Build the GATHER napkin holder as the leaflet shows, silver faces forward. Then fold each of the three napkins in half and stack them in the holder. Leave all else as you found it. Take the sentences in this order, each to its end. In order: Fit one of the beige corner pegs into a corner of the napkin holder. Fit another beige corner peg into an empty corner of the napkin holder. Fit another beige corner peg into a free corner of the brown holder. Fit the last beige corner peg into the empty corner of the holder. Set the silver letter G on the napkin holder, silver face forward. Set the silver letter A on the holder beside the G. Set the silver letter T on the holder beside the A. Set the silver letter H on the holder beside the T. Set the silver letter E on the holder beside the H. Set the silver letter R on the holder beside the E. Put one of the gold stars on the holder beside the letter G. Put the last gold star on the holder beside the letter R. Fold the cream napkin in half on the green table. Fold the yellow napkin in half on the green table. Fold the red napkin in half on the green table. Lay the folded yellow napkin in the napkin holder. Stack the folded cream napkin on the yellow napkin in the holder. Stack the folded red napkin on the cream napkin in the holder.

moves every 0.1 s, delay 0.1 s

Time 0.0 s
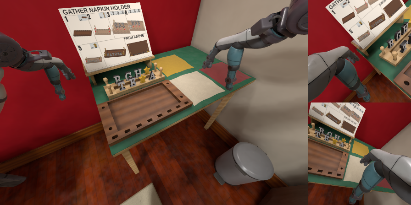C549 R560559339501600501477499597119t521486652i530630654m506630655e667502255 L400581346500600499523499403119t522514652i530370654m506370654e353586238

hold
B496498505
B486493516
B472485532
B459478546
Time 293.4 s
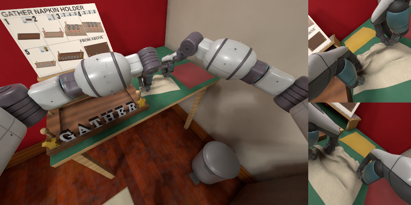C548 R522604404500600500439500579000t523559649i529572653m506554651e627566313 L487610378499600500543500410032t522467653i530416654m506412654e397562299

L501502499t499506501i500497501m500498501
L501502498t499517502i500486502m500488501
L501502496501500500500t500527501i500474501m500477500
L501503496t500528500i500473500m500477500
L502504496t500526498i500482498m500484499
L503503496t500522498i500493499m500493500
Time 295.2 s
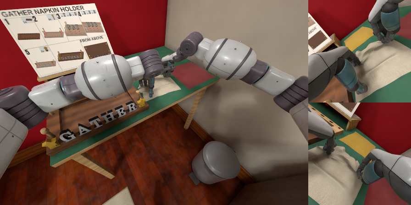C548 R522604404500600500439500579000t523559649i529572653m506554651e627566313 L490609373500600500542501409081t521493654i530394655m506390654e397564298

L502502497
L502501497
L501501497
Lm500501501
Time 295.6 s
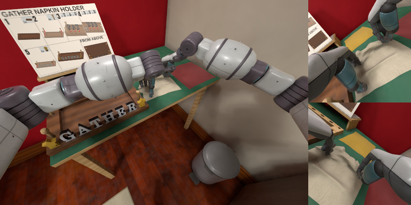C548 R522604404500600500439500579000t523559649i529572653m506554651e627566313 L490609372499600501543501410077t521490654i530394655m506392654e397564298

hold
Lm500501500
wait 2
L501500500t500496500i500505500m500503500
L501498500t501485499i500512499m500506499
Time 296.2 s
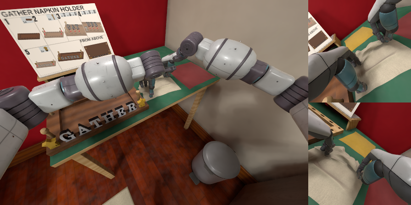C549 R522604404500600500439500579000t523559649i529572653m506554651e627566313 L490609371499600501543501410076t521489654i530394655m506393654e397564298

L500496500t501474497i500518498m500510499
L500494500t502471495i500519497m500513498
L500493500500501500500t501477495i500518497m500514499
L500492500t499510502i500496501m500499501
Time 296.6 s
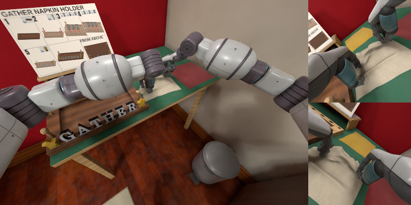C549 R522604403500600500439500579000t523559649i529572653m506554651e627565313 L490608371499600501542501409029t523461650i530416652m506406653e397564298

Lm500497502
Lt499514503i500492502m500501501
L500500500t499506501i500497501m500503500
hold
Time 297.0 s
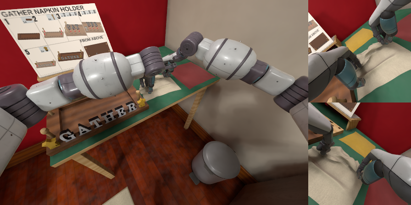C549 R522604404500600500439500579000t523559649i529572653m506554651e627566313 L490606371499600501542501409044t522473653i530410654m506407654e397563298

Lt500502500
L500498500t500504500i500497500m500497500
L500496500
L500494500
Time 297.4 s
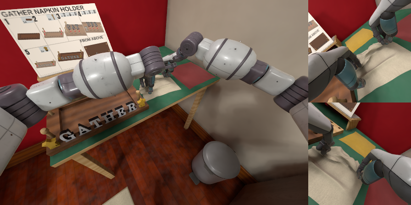C549 R522604403500600500439500579000t523559649i529572653m506554651e627565313 L490605371499600501542501409049t521477653i530407655m506407654e397562298

L499493501
L498493503500501500500
L496494506
L494496508
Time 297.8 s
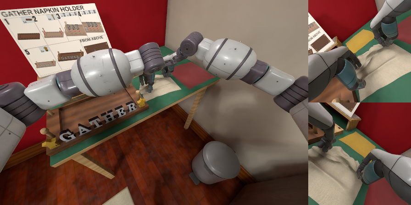C549 R522604404500600500439500579000t523559649i529572653m506554651e627566313 L490603372499600501541502409052t521478653i530406655m506406654e397561299

L492498510
L492500510500501499500
L492502510
L493505509499501500500
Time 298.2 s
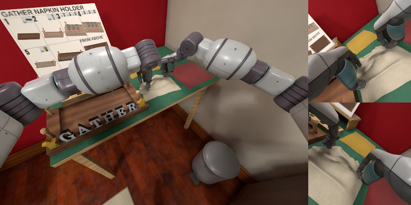C549 R522604403500600500439500579000t523559649i529572653m506554651e627565313 L487602376500600501540501408052t521478653i530406655m506406654e395561298

L495508507e498499499
L498510504
L499511501
L500510500
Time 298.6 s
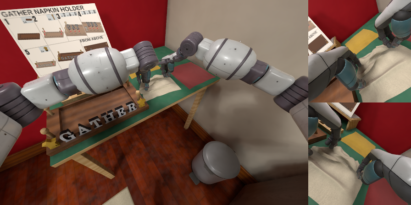C549 R522605404500600500439500579000t523559649i529572653m506554651e627566313 L485605378499600500540500408052t521478653i530406655m506406654e395561298

L500509500500501499500
L500507500
L500506500
hold
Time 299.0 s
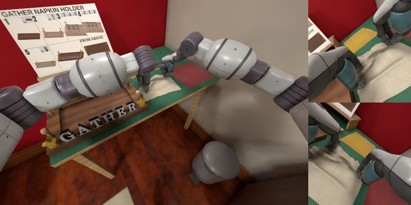C549 R522605404500600500439500579000t523559649i529572653m506554651e627566313 L485609378500600500539500408052t521478653i530406655m506406654e394563297

hold
hold
hold
L499501500
hold
L500502500
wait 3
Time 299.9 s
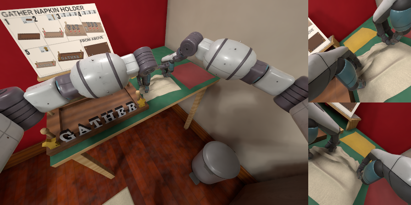C548 R522605404500600500439500579000t523559649i529572653m506554651e627566313 L485610378500600500539500408052t521478653i530406655m506406654e394564297

Li500499500
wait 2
Lm500500501
Lt500497500i500502500m500502500
Lt500495500i500505500m500505500
Lt500495500m500505500
Lt500496500i500505500m500505500
Lt500496500i500505500m500505500
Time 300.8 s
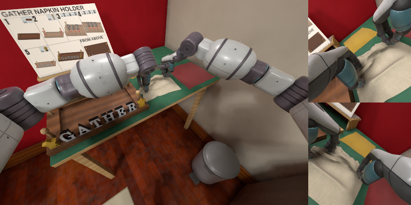C549 R522605404500600500439500579000t523559649i529572653m506554651e627566313 L485610378500600500539500408045t521475653i530409655m506409654e394564297

Lt500496500i500505500m500505500
Lt500496500i500505500m500505500
L500501500t500496500i500505500m500505500
Lt500496500i500506500m500505500
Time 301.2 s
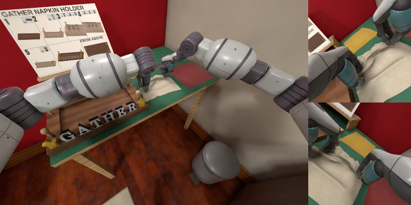C548 R522605404500600500439500579000t523559649i529572653m506554651e627566313 L485609378500600500539500408034t521470653i530415655m506416654e394564297

Lt500496500i500506500m500505500
Lt500495500i500506500m500505500
Lt500495500i500507500m500505500
Lt500495500i500507500m500505500
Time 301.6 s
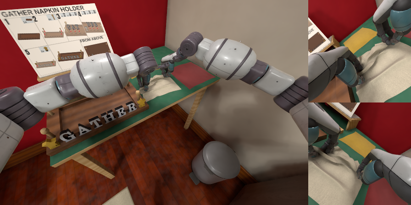C548 R522605404500600500439500579000t523559649i529572653m506554651e627566313 L485609379500600500539500408024t522465653i530420655m506421655e394564297

Lt500495500i500508499m500505500
Lt500495500i500504499m500505500
Lt500495500m500506500
Lt500495500m500506500
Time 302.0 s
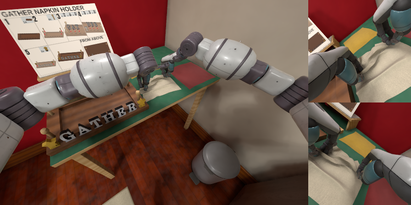C549 R522605404500600500439500579000t523559649i529572653m506554651e627566313 L485609379500600500539500408012t522459653i530427655m506427655e394564297

Lt500495500m500501500
Rt501513494i500487495m500502499 Lt499494500m500499499
Rt500506497i501493497m500504500 L500501499500500500500t499495500
Rt499499500i501497500m500506502 Lt500494500
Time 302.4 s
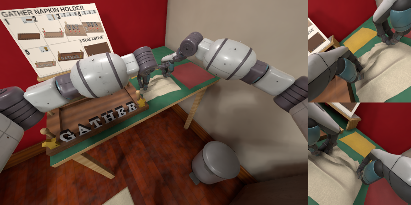C548 R522605404500600500439500579000t523559649i529572653m506555651e627566313 L485609378500600500539500408005t522453654i530427655m506429655e394564297

Rt498491502i501502501m500506503 Lt500493499
Rt498485504i500505502m500508504 Lt500494498i500503499m500501500
Rt497490504i500501501 Lt501485494i500510497m500505498
Ri500497500m500502501 L500501501t502476490i499516494m501508497
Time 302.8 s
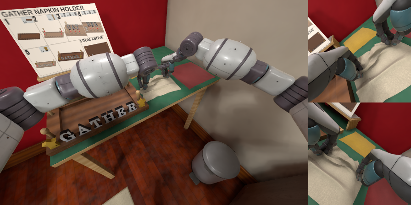C548 R522605404500600500439500579000t522549651i530576655m506563654e627566313 L485609378500600500539500408000t522448653i530427655m506429654e394564297

Rt500500501i500495500m500497500 Lt503472488i499518493m501509496
Rt500503500i500495500 L500501500
Ri500495500
Rt500503500i500494500 Li500519493
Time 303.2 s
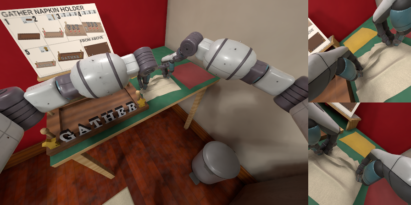C548 R522605404500600500439500579000t521548653i530570655m506561655e627566313 L485610378500600500539500408000t522446653i530428654m506432653e394564297

Rt500501499i499497499m500502499
Rt502513496i499491497m500499498
Rt503523491i499486493m500495496 L500502500m500506497
Rt503526489i499484492m500493496
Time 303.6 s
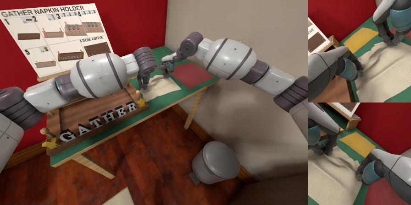C548 R522605404500600500439500579000t521551652i530566654m506562654e627566313 L485610378500600500539500408000t523446653i531428655m506434653e394564297

Rt502516493i499489495m501495498 L500501500
Rt501508497i500494498m501498500
Rt501500499i501499499m500501500
Rt500497500i501501500m499502500
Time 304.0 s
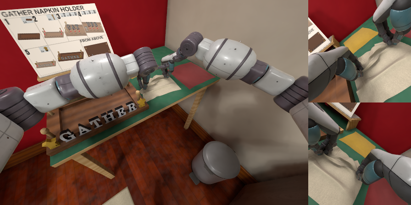C548 R522605404500600500439500579000t521553652i530566654m506562654e627566313 L485610378500600500539500408000t523446653i531428655m506435652e394564297

hold
hold
Rt500502500i500498500m500499500
Rt502513495i499491497m501495498
Rt503523490i499485493m501492496
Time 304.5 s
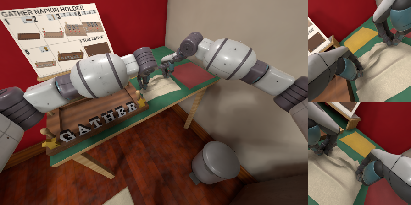C548 R522605404500600500439500579000t521552652i531566654m505563654e627566313 L485610378500600500539500408000t523446653i531428655m506435652e394564297

Rt503519492i499487495m501494497
Rt502511496i500493497m500497499
Rt501503499i500498499m500499500
Rt500496501i500503501m500502501
L500502501499500500500
hold
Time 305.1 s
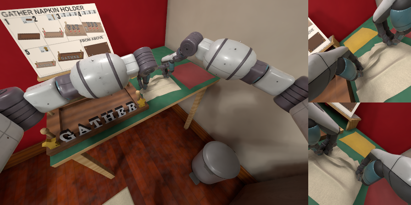C548 R522605404500600500439500579000t521552651i531567654m506563654e627566313 L485610378500600500539500408000t523446653i531428655m506435652e394564297

Rt500501500i499498500m500499500
Rt501513496i499491497m500496498 Lt502472487
Rt503523491i499484493m501492496
Rt502519492i499487494m501494496 L500501500
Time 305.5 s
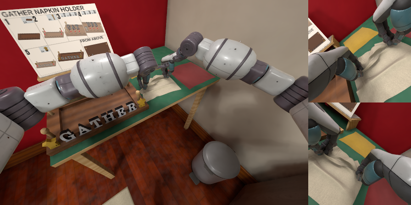C548 R522604404500600500439500579000t521552651i530566654m506563654e627566313 L485610378500600500539500408000t523446653i531428655m506435652e394564297

Rt501510496i499493497m501497498 L500499500
Rt500502499i499498499m500499500 L500497500
Rt500495501i500502501m499501501 L500494500
L500491500
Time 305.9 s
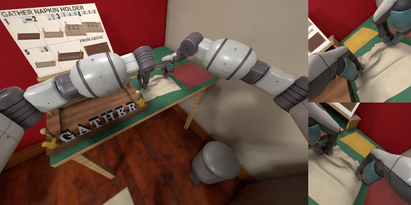C549 R522605403500600500439500579000t520553651i531566654m506563654e627566313 L485609378500600499539499408000t523446653i531428655m506435652e394564297

L500490500
Rt500501499i500498499 L501490500
Rt501513495i499491496m501496498 L501491500
Rt503523491i499485493m501493496 L500492500
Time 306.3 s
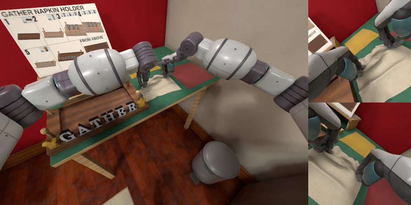C549 R522605404500600500439500579000t521551651i531566654m505563654e627566313 L485605378500600499539500408000t523446653i531428655m506435652e394562297

Rt503522491i499486494m501493496 L500494500
Rt502513495i499491497m501496498 L500496500
Rt501505498i499496499m500498499 L500498500
Rt500498500i499500500m500501500
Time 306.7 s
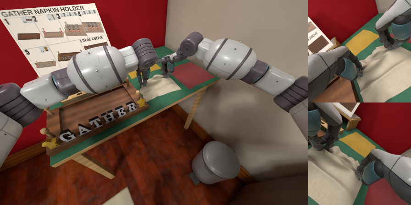C549 R522605404500600500439500579000t521555650i532565654m506562654e627566313 L485603378500600499539499408000t523446653i531428655m506435652e395561298

Rt499495501i499502501m499501501
hold
Rt499496501i500503500m500502500
R500499500t500488502i500510501m500511501
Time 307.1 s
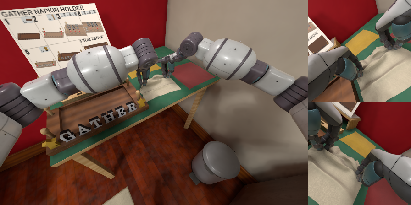C549 R522605404500600500439500579000t520551651i531567655m505563655e627566313 L485602378500600499539499408000t523446653i531428655m506435652e394561298

R500498500t500477502i500518501m500521501
R500497500t501475501i499521500m500524501
R500497500i499517499m501514499
R500497500m500510499
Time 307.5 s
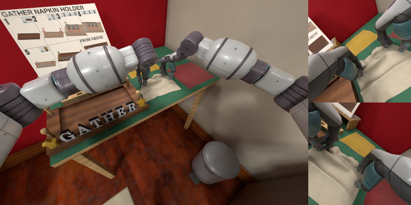C549 R522604403500600500439500579041t520526653i530588655m505587655e627565313 L485603378500600499539499408000t523446653i531428655m506435652e394561298

R500497500i500504500
R500496499
R499496499t501500500m500501500
R498497498501500501500t501501500i500499499
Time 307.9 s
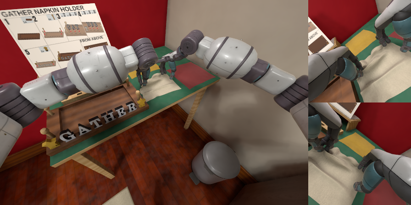C549 R522602403500600500439500579052t520522653i530594655m505593654e627565313 L485603378500600499539499408000t523446653i531428655m506435652e394561297

R498498498
R499499497i500499500
R499499498
R498500498
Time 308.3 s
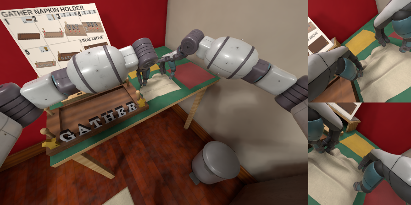C549 R521601403499600501439499579051t521522653i530593654m505593654e627565313 L485603378500600499539499408000t523446653i531428655m506435652e394561298

hold
R499503499
R500505500
R500508500
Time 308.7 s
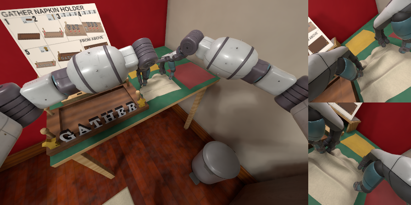C549 R521602402499600501439499579050t521523653i530593655m505593654e627565312 L485603378500600499539499408000t523446653i531428655m506435652e395561298

R500509500
R500510500
R500509500
R500507500
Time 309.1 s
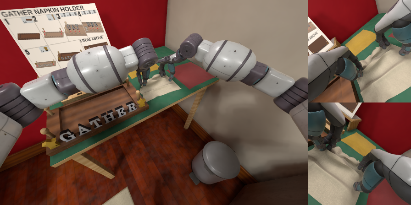C549 R521606402499600501439499579050t521523653i530593655m505593654e627567312 L485603378500600499539499408000t523446653i531428655m506435652e394561298

R501505500
R500502500
R500500500
hold
hold
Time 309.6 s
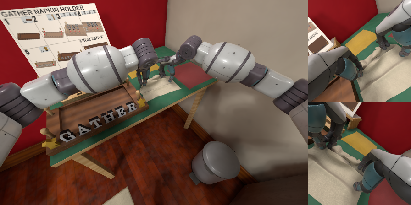C549 R521607402499600501439499579050t521523653i530593655m505593654e627567312 L485603378500600499539499408000t523446653i531428655m506435652e395561298

R500500500
R500501500
R500502500
hold
R500502500
hold
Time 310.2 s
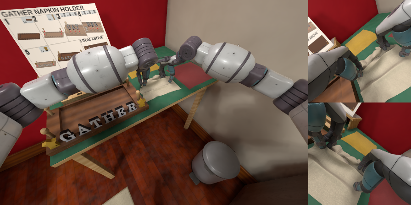C549 R521608402499600501439499579050t521523653i530593655m505593654e627568312 L485603378500600499539499408000t523446653i531428655m506435652e394561298

R500502500
hold
Rt500500501
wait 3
R500502500500500500500
R500502500499500500500
hold
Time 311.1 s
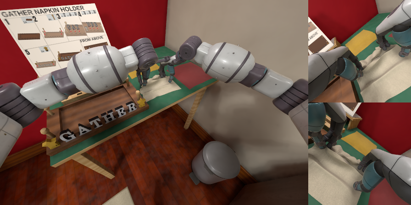C548 R521608402500600500439499579050t521523654i530593655m505593654e627568312 L485603378500600499539499408000t523446653i531428655m506435652e394561298

R500501500500500500500
hold
hold
Rt500503500i500497500m500498500
Rt500506500i500494500m500495500
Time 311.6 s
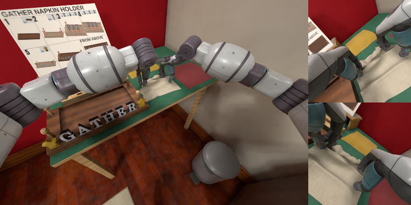C548 R521608402500600500439500579050t521523654i530593655m505593654e627568312 L485603378500600499539499408000t523446653i531428655m506435652e394561298

hold
Rt500506500i500494500m500495500
Rt500506499i500494499m500495500
Rt500507499i500494500m500495500
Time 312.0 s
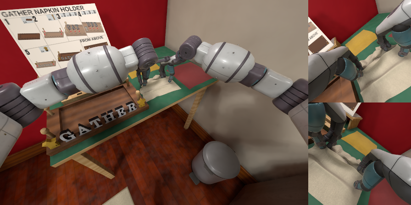C548 R521608402500600500439500579041t521527654i530587655m505588654e627568312 L485602378500600499539499408000t523446653i531428655m506435652e394561298

Ri500495500m500495500
Rt500504500i500496500m500495500
Rt500503500i500494500m500495500
R500502500t500504500i500494500m500495500
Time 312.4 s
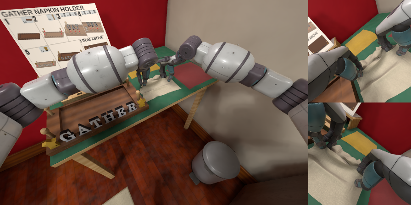C549 R521608402500600500439500579029t521533653i530581655m505583654e627568312 L485603378500600499539499408000t523446653i531428655m506435652e395561298

Rt500504500i500494500m500495500
R500502500t500504500i500498499m500495500
Rt500504500i500498499m500495500
R501501499t500504500m500495500
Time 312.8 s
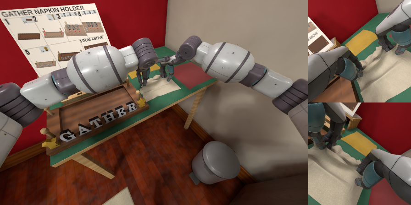C548 R521608402499600500439499579019t521538653i530577655m505576655e627568312 L485603378500600499539499408000t523446653i531428655m506435652e395561298

Rt500505500m500495500
R500501500t500505500m500495500
Rt500505500m500494500
Rt500506500m500494500
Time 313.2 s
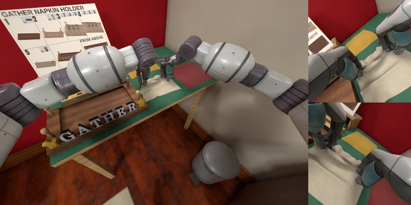C548 R521608402500600500439500579012t522541654i530577655m505570655e627568312 L485602378500600499539499408000t523446653i531428655m506435652e394561298

Rt500507499m500494500
Rt500508499m500495500
Rt500508499
hold
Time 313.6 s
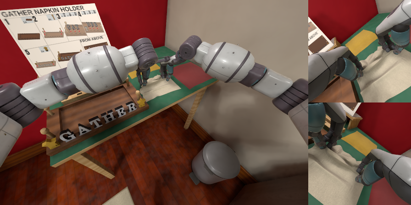C548 R521608402500600500439500579005t521545654i530576655m505563655e626568312 L485602378500600499539499408000t523446653i531428655m506435652e394561298

Rt500504499
R500501500t501515495i500491498m501494497
Rt502525490i499485495m501490495
Rt503531486i499482493m502488493
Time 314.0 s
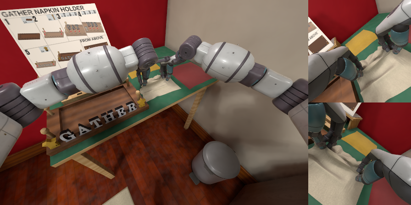C548 R521608402500600500439500579000t522548654i530574654m505563656e627568312 L485602378500600499539499408000t523446653i531428655m506435652e394561298

Rt503528487
hold
hold
R500501500
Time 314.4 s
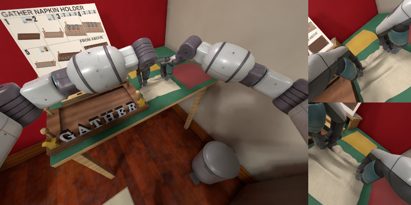C548 R521608402500600500439500579000t524552653i529570653m507563655e627568312 L485603378500600499539499408000t523446653i531428655m506435652e394561298

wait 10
R500502500499500499500
R500501500
hold
hold
R500501500
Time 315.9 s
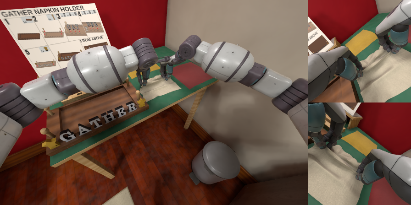C548 R521608402501600499439501579000t524552653i529570653m507563655e626567312 L485603378500600499539499408000t523446653i531428655m506435652e394561298

hold
R500498500 L500498500
R501495501 L500495501
R501491501t501527488 L501491501
R501488501 L501490500e500492502
R501485500 L502488500
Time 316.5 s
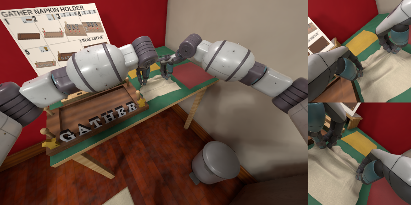C549 R521606402501600499439501579000t524552653i529570653m507563656e626567313 L485601379500600499539499408000t523446653i531428655m506435652e395560298

R501484500 L501487500
R501482500 L502485500
R501481501 L502485499
R502480500 L503484498
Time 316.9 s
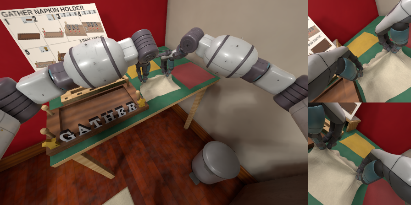C549 R522600402501600499439501579000t524552653i529570653m507563656e626565313 L485596379500600499539500408000t523446653i531428655m506435652e395557299

R502479499 L503483498
R503477498 L504481498e501489503
R504477498 L504481498e501488503
R505478498 L503481497e502489503
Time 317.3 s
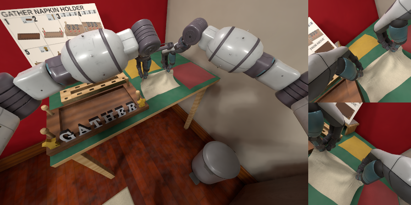C549 R523590402500600499439501579000t524552653i529570653m507563656e626561314 L487588378500600500539499408000t523446653i531428655m506435652e396554300

R504478498 L503482497e503490503
R504478498 L503482498e503490503
R504479497 L503482498e503490503
R504479497 L503483498
